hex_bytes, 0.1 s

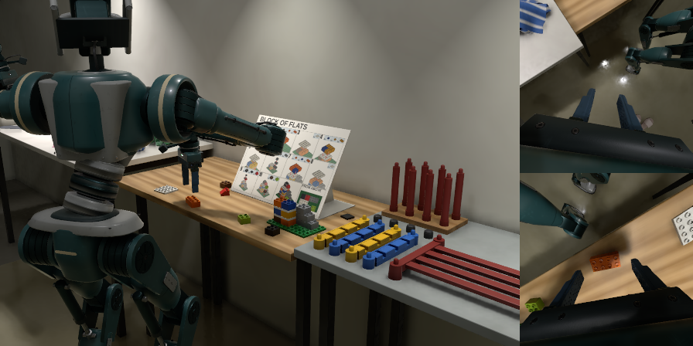R -237 515 1644, -1 100 0, -44 0 90, 86. L -845 263 1778, 34 94 -1, -4 1 -100, 40. Base. Camera 584, 0 28 96, 100 1 0

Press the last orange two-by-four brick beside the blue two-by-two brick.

7F67F888480080080037F800800800800800800A1F800800800
